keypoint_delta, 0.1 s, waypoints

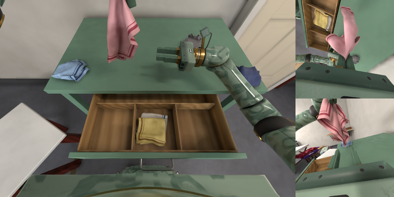R 45 282 355, -99 -3 10, 10 0 100, 31. L -43 123 358, 25 97 3, -14 0 99, 3. Base. Head 0 60. Camera 1186, 0 87 50, 100 0 0

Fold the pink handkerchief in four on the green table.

R485510506500490498500490498 L508496500499500504501500496 B500500500 E500497
